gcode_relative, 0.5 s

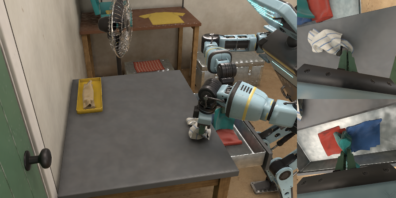R 446 -7 767, -1 8 -100, 0 -100 -8, 6. L 632 207 838, 1 -19 -98, 39 91 -17, 2. Base. Camera 982 1066 1554, -13 -84 -53, -99 17 -2

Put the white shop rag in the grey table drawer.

T1 G91 G1 X0.1 Y-37.2 Z-28.9 A8.8 B0.2 C-0.2 S4.8
T2 G91 G1 X0.0 Y0.0 Z0.0 A0.0 B0.0 C0.0 S3.0
